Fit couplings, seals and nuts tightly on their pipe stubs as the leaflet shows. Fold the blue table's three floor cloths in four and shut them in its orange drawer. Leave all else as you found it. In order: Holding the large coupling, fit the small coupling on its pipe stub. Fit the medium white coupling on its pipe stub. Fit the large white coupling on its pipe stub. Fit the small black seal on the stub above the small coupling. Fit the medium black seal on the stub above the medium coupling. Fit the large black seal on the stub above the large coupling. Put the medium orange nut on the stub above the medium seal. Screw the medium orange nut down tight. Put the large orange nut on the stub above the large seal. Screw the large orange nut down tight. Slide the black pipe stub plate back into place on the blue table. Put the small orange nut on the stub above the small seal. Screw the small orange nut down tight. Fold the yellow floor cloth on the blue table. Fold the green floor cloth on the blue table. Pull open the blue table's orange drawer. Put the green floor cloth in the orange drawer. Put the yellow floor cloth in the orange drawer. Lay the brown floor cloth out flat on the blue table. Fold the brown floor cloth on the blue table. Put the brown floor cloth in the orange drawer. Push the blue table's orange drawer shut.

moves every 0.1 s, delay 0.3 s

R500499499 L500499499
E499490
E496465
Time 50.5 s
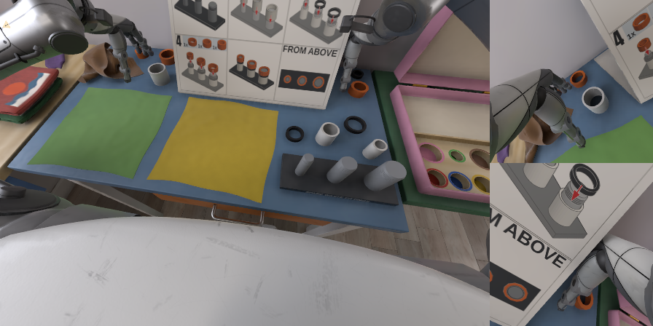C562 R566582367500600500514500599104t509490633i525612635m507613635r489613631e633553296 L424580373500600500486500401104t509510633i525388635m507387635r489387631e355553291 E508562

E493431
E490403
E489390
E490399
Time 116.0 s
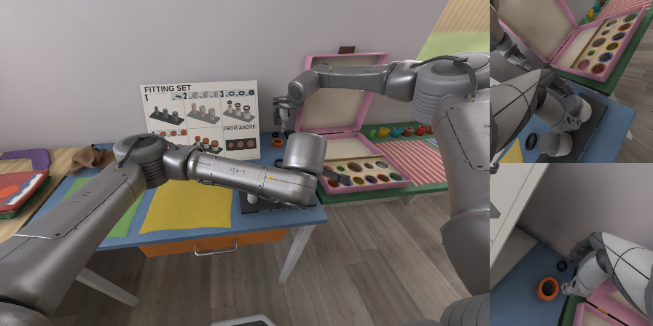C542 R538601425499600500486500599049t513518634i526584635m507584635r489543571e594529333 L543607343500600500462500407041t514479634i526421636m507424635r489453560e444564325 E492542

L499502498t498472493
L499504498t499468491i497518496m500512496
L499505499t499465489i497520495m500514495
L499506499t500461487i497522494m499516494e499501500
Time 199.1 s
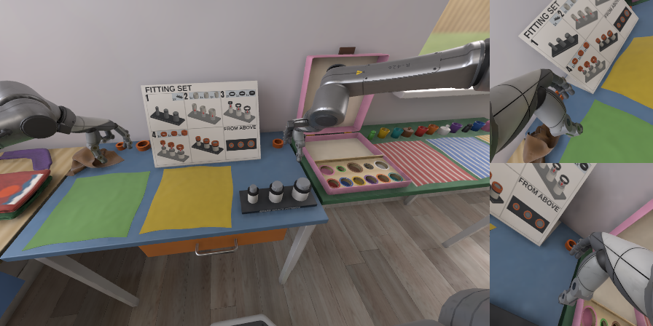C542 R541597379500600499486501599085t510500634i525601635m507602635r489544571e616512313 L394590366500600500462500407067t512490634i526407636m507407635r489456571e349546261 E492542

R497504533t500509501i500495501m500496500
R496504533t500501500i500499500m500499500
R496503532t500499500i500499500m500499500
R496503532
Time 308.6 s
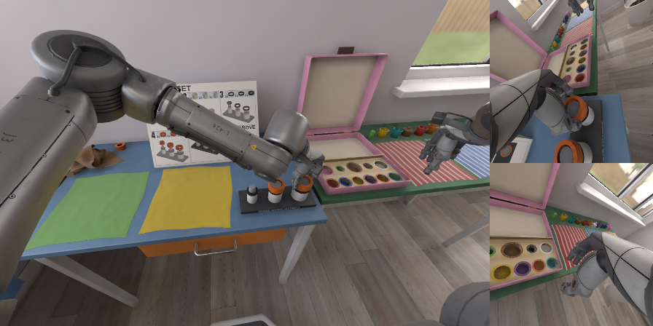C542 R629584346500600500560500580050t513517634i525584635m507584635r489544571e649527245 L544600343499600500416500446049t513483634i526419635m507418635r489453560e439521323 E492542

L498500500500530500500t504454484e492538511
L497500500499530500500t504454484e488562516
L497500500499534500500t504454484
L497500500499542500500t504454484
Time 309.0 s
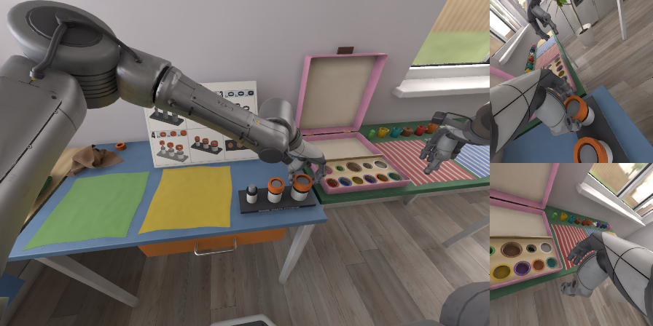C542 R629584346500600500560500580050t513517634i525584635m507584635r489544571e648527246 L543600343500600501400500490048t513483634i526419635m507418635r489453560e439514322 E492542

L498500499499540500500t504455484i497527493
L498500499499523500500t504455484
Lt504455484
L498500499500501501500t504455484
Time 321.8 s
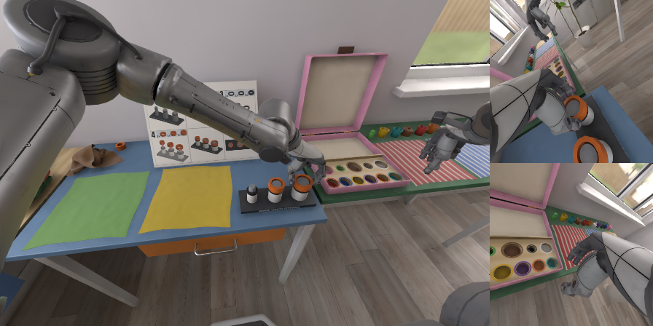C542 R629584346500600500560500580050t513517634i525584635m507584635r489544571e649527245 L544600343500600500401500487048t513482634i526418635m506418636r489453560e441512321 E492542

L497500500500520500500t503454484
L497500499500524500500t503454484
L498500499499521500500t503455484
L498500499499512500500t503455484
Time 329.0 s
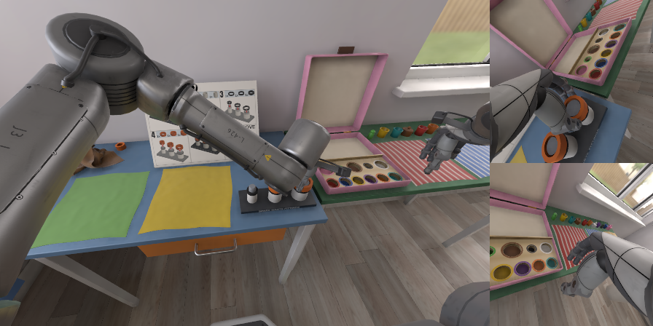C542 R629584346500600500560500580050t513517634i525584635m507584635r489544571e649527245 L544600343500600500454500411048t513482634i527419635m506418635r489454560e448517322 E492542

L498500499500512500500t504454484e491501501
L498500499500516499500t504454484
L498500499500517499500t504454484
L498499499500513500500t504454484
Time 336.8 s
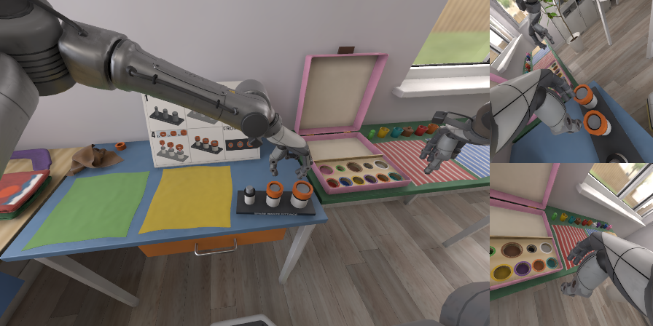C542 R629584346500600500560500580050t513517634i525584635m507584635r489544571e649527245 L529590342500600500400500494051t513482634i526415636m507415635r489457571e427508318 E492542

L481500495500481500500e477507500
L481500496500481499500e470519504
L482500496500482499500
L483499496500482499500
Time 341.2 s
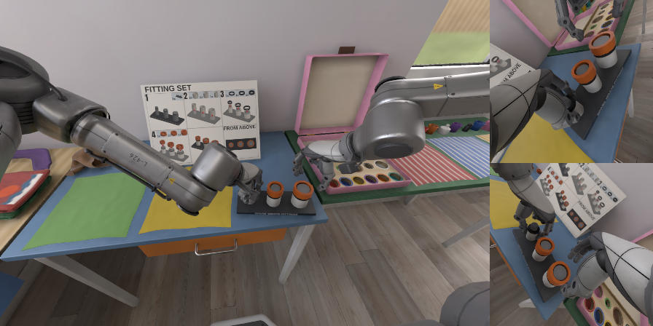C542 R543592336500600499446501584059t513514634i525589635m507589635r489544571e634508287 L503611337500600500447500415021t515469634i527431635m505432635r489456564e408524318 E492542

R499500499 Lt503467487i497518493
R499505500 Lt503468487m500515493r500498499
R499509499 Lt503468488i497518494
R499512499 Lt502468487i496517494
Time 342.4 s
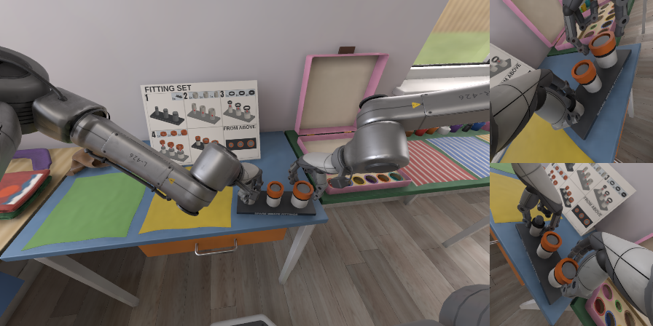C542 R543600336499600500446500584059t513513634i525589635m507589635r489544571e631510293 L503611337500600500447500415022t515469634i527431635m507431635r489453560e408524318 E492542

Rt501509500i500492500m500492500 Lt503466486
Rt500500501i500490500m500490500 Lt503465486
Rt500501500i500499500m499500500 Lt503465485m501516493
Rt501519497i499493499m500494498r500500499 Lt503465485
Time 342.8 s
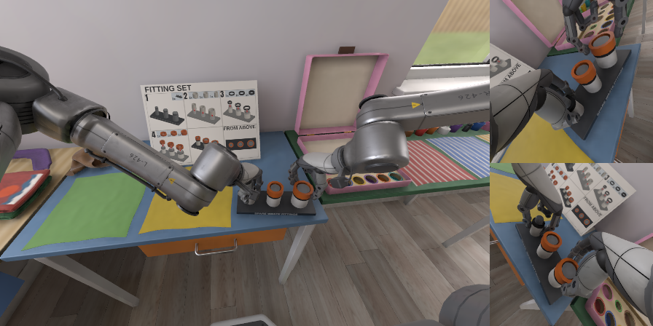C542 R543600336500600500446500584053t513516634i525585635m507585635r489544571e631510293 L503611337500600500447500415022t515469634i526431635m505432635r489453560e408524318 E492542

Rt504538490i498485497m500486495r500500497 Lt503465485
Rt505548484i498478495m500479493 Lt503465486m499516493
Rt505546484i498477494r500500497 Lt503465486
Rt505547483i497475494m499477493r500500497 Lt503465486
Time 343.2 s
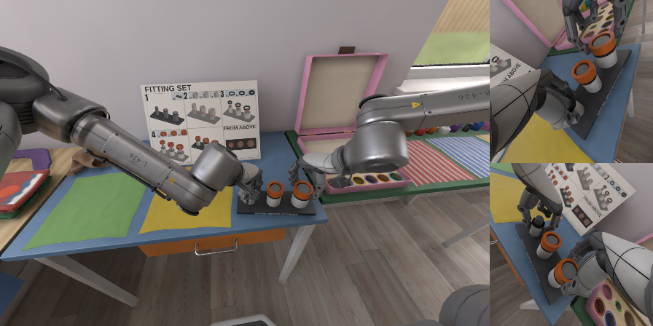C542 R543600336500600500446500584050t513517634i526583636m507583635r489544570e631510293 L503611337500600500447500415022t515469634i526431635m507431635r489453560e408524318 E492542

Rt505547483i497475494r500500497 Lt503465486
Rt505547483r500500497 Lt503465486
Rt505547483r500501497 Lt503465486
Rt505547483r500501497 Lt503466486
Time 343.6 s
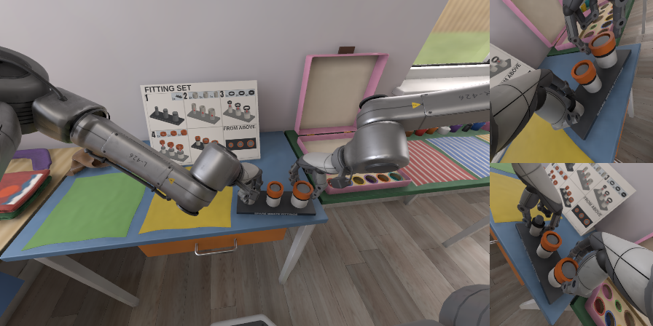C542 R543600336500600500446500584048t513518634i526583635m506582635r489544566e631510293 L503611337500600500447500415022t515469634i526431635m507431635r489453560e408524318 E492542

Rt505547483 Lt503466486
Rt505547483r500501498 Lt503466486
Rt505547483 Lt503465486
Rt505547483r499501499 Lt503465486
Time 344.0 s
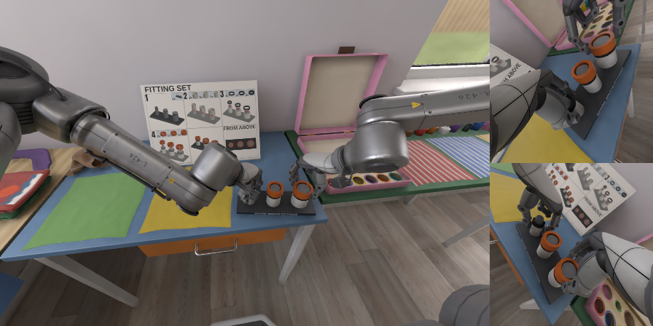C542 R543600336500600500446500584048t513518634i526583635m506581635r489545562e631510293 L503611337500600500447500415022t515469634i526431635m507431635r489453560e408524318 E492542

Rt505547483r499501499 Lt503465486
R499499499500500500500t505547483 Lt502465486
R499499500500499500500t505547483 L500499499500499500500t502466486m500515493
R499499502t505547483 Lt502466486
R500499503501498500500t505547483 L501499500500498500500t502466486
R500499505501498500500t505548483m500479493 L501499500500497500500t502465486
R501499507501497500500t505548483 L502499500500497500500t503465486
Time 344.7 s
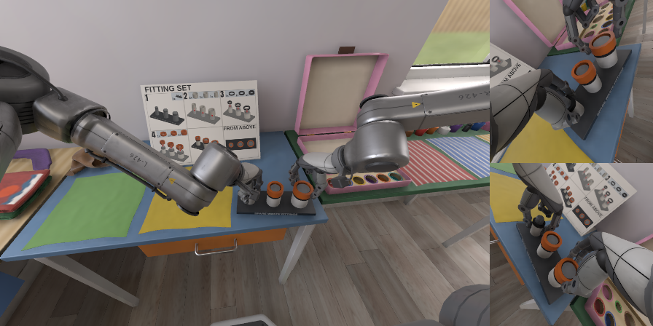C542 R543600337500600499445500583048t513518634i526582635m506581635r488546560e631510293 L503611337500600500448500415022t515469634i526431635m507431635r489453560e408524318 E492542

R502499508500496500500t505548483m500480493 L502499501500497500500t503465486
R502499508501496500500t505548483 L502499501500496500500t503465486e506498502
R502499508501496500500t505548483 L502499501500496500500t503465486e507498502
R502499508501496500500t505548483 L503499500501496500500t503465486e506498502
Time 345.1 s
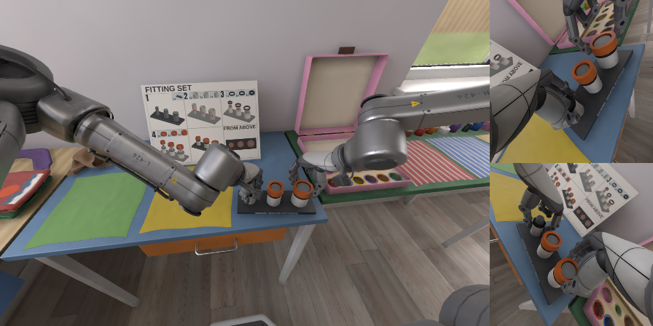C542 R543600338500600500442500581047t513518634i526582635m506580635r488546560e632511293 L504611338500600500451500413022t515470634i526431635m507431635r489453560e409524319 E492542

R502499508501496500500t505548482 L503499501501496500500t503465486e506501502
R501499508501497500500t505548482 L502499501500497500500t503465486e505500501
R501499507500497500500t505548482e498498503 L502499501500497500500t503465486
R501499506t505548483 Lt503465486
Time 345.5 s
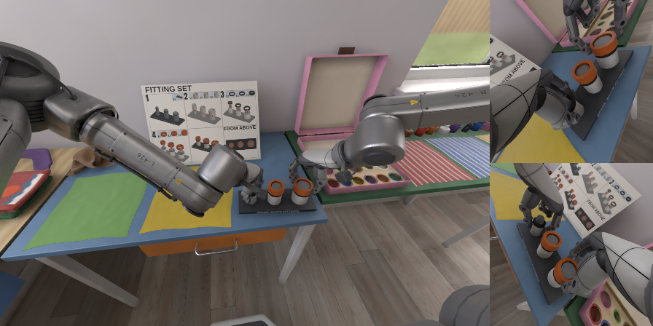C542 R544600341500600500438500578047t513518634i526582635m506580635r488546560e632511293 L505611338500600500456500410022t515470634i526432635m507431635r489453560e412523320 E492542

R501499505501498500500t505548482 L501499500500498500500t503465486
Rt505548482 Lt503465486
R500499502t505548482 Lt503465486
Rt505548482 Lt503465486
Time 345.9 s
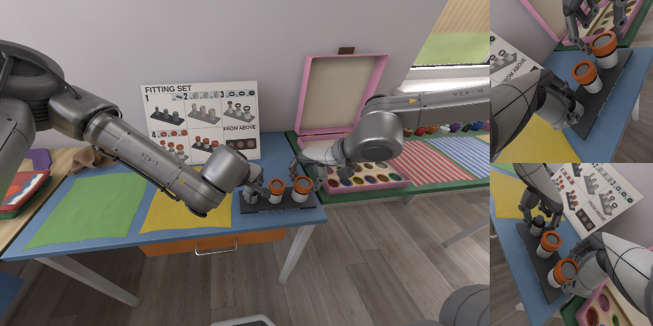C542 R544601343500600499435500576047t513518634i526582635m506580635r488546560e632511293 L505611339500600500459500409022t515470634i526432635m507431635r489453560e413523320 E492542

Rt505548483 Lt503465486
R500499501500501500500t505548483 Lt503465486
R500499500500505500500t505548482 Lt503465486m499515494
R499500498500509500500t505548482 Lt503465486
R499500498501512500500t505548483 L499499499t503465486
R499499499501512500500t505548483 Lt503465486
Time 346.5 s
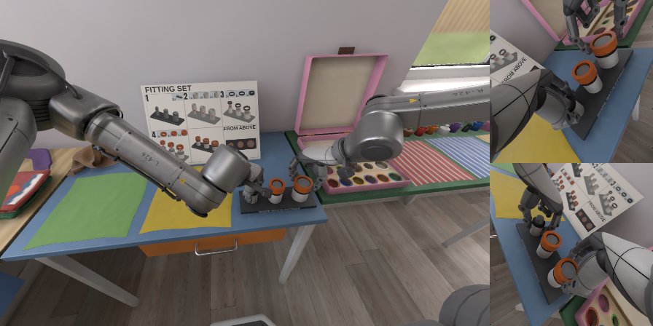C542 R544601343500600499435500576047t513518634i526582635m507580635r488546560e632511293 L505611339500600500460500408022t515470634i526432635m507431635r489453560e414523320 E492542

R499499499500509500500t505548483 Lt503465486
Rt505548483 Lt503465486
Rt505548483 Lt503465486
R499499499t505549482 Lt503465486
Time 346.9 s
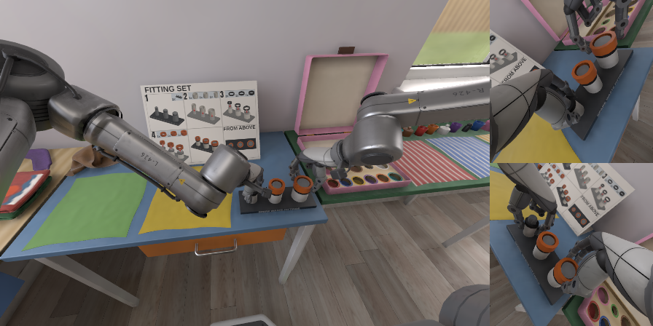C542 R544601342500600500445500584047t513518634i528582635m507580635r488546560e631511294 L505611338500600500460500408022t515470634i526431635m507431635r489453560e413523320 E492542

R499499499500504500500t505549482 Lt503466486
R499499499500508500500t505548482i494476493 Lt503466486
R499499499500512500500t506548482 Lt503465486
R499499499500513499500t506548483 Lt503465486
R500499500500513499500t506548482i495476494 Lt503465486
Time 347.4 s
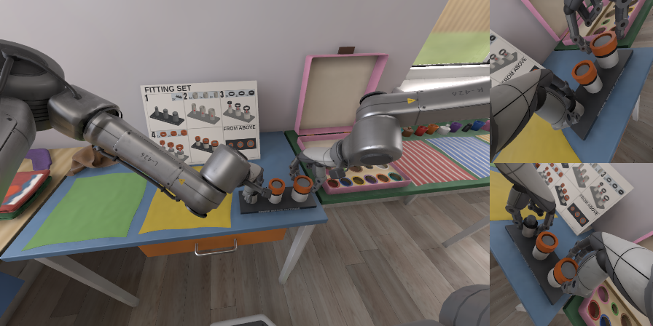C542 R544601342500600500447500585047t513518634i529582635m507581635r488546560e631510294 L505611338500600500460500408022t515470634i526431635m507431635r489453560e413523320 E492542

R501499500501510500500t506548482 Lt503465486
Rt506548483 Lt503465486
Rt506548482 Lt503466486
Rt506548482 Lt503466486
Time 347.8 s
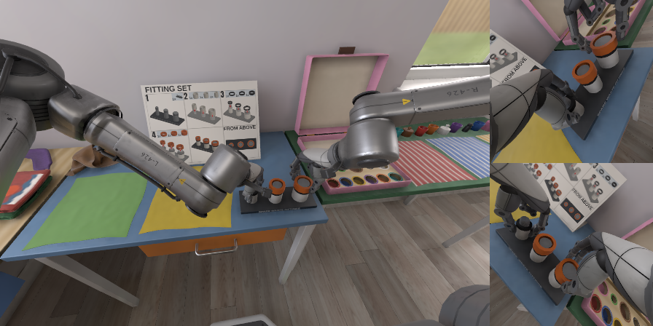C542 R544601342500600500459500591047t513517634i529581635m507582635r488546560e629510297 L505611338500600500460500408022t515470634i526431635m507431635r489453560e413523320 E492542

Rt504537490i495482496m499483495 Lt503466486
Rt501513498i498494499m500494499 Lt503465486
Rt500499500i500501500m500500501 Lt503465486
Rm499500500 Lt503465486
Rm500501500 Lt503465486
Rt500501500i500501500m500501499 Lt503466486
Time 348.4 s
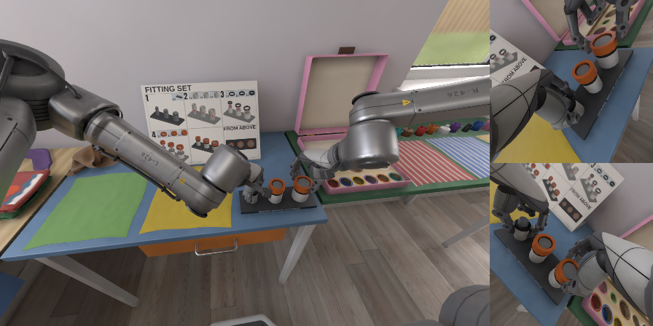C542 R544601342500600500460500592048t513517634i529581635m508582635r488546560e629510297 L505611338500600500460500408022t515470634i526431635m507431635r489453560e414523320 E492542

Rt500498500i500502500m500503500 Lt503465486
Rt499495499i499506500m500506500r500499503 Lt503465486
Rt499494499i497507500m500507500r500499506 Lt503465486
Rt500498500i497504500m500504500 Lt503465486
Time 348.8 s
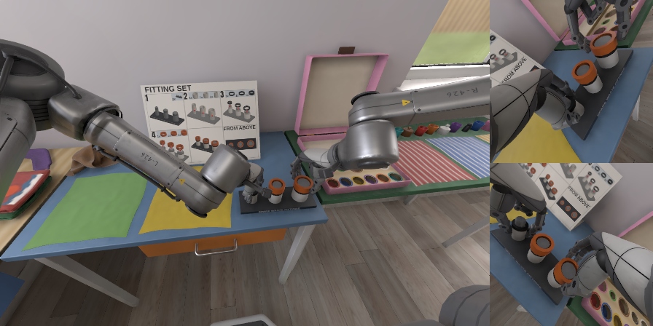C542 R544601342500600500462500593052t513515634i529583635m508584636r488546560e629510297 L505611338500600500460500408022t515470634i526431635m507431635r489453560e413523320 E492542

Rt500501501i498500500m499500500r501499506 Lt503465486
Rt500503501r501499505 Lt503465486
Rt500502500r500498504 Lt502473491i497514496m499511496
Rm500499500 Lt500491498i499505499m500504499
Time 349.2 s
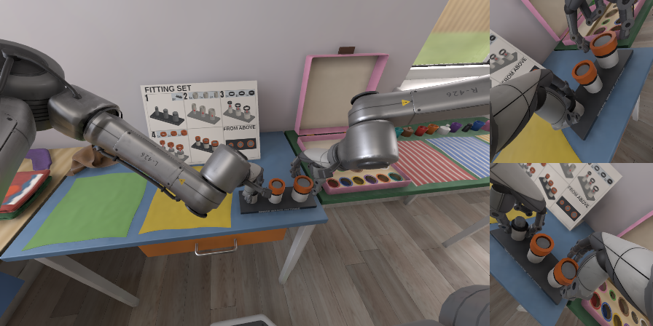C542 R544601342500600500463500593064t512510633i527590635m507591636r488545565e629510297 L505611338500600500460500408022t515470634i526431635m507431635r489453560e413523320 E492542

Rr500500501 Lt500501500i500500499m501500500
R499499499 Li500500499m500499500
Li500499500
Lt500500499i500499500m500499499
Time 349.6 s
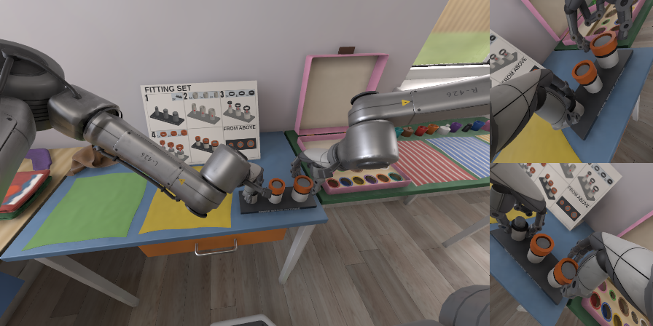C542 R544601342500600500463500593060t512513634i526589635m507589636r489543571e629510297 L505611338500600500460500408023t515470634i526431636m507431636r489453560e413523320 E492542

Lt500502499i500497500m500497499
Lt499505500i499493500m500493500r500501503
Lt499507500i499491500m500491500r500503507
Lt499508500i500490500m500490500r500503507
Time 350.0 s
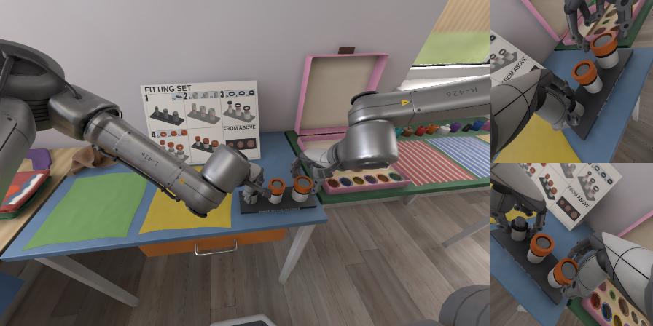C542 R544601342500600500463500593060t512513634i526589635m507589636r489544571e628510297 L505611338500600500460500408027t515472634i526429635m507429636r489453560e413523320 E492542

Li500494500m500494500r500502506
Lr500501504
Lr500500503
hold
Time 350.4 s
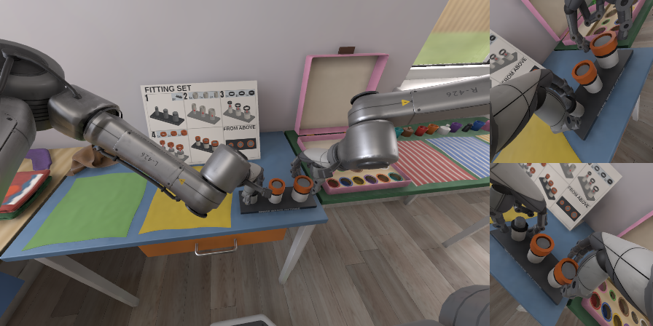C542 R544601342500600500463500593060t512513634i526589635m507589636r489544571e628510297 L505611338500600500460500408044t514479634i526419635m507419635r489456566e413523320 E492542

hold
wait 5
L500497499
L500485498
L499472498
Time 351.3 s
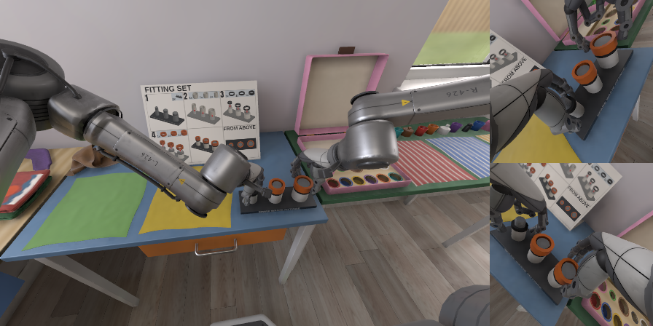C542 R544601342500600500463500593060t512513634i526589635m507589636r489544571e628510297 L505611338500600500460500408050t513482634i526417635m507417635r489456571e413523320 E492542

L499464499
L498464500e496471488
L491468500500498500500e492472486
L480474502500495500500e484478484
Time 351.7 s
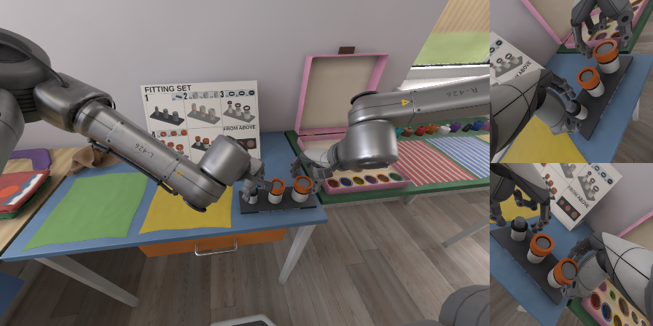C542 R544601342500600500463500593060t512513634i526589635m507589636r489544571e628510297 L505603338500600500460500408050t513482634i526417635m507416635r489456571e413519318 E492542

Re497497502 L464483505500491500500e473487482
L451491507500488500500e464494480
L444494508500486500500e461497478
L443496508500485500500e462499476
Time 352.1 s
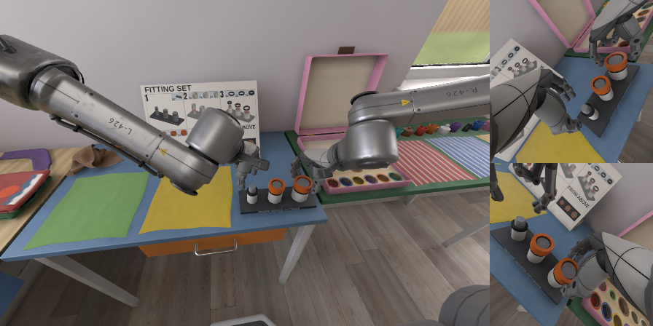C542 R544601342500600500463500593060t512513634i526589635m507589636r489544571e628510297 L500591339500600500464500407050t513482634i526417635m507416635r489456571e408507312 E492542

L444495508500485501500e464499475
L444496508500485501500e465500473
L444496508500485501500e466499472
L443496508500485501500e469501472
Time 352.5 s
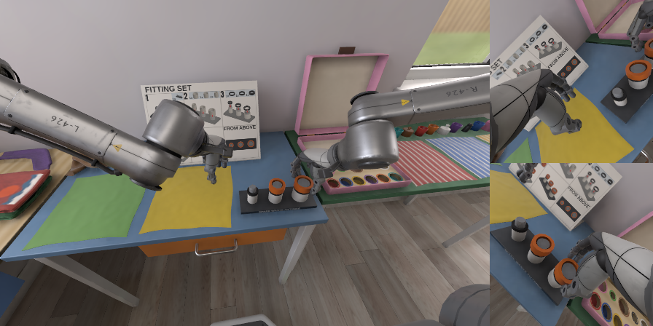C542 R544601342500600500463500593060t512513634i526589635m507589636r489544571e628509297 L477589343501600500484500401050t513482634i526417635m507416635r489456571e392505303 E492542

L443495509500485501500e472502472
L444495509500485501500e474503472
L444496509500485500500e477503472
L445496509500485500500e480503474
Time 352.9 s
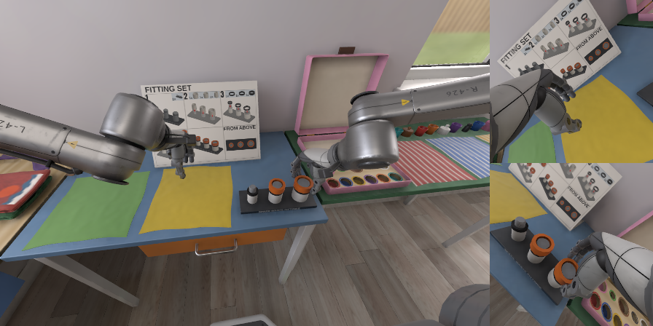C542 R544601342500600500463500593060t512513634i526589635m507589636r489544571e628509297 L454587347500600500505500400050t513482634i526417635m507416635r489456571e378505291 E492542

L445497511500485501500e482504477
L446498513500485501500e487505482
L446498516500485501500e490504486
L446499517500484501500e493504491
